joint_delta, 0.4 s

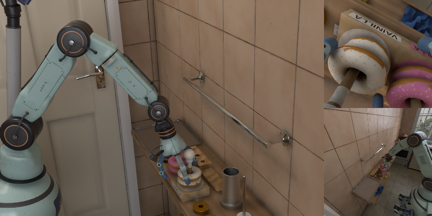R joints 13 21 110 -3 23 -104, 483 -130 62, 24 -11 -96, -5 99 -13, 116, tips 0 -66 147, 57 33 147, -57 33 147. Torso joints 189. Base. Camera 233 -1442 903, 14 90 -40, 98 -18 -7

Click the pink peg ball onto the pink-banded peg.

R498502497499502502499t500501500i500500500m500500500 B500500500
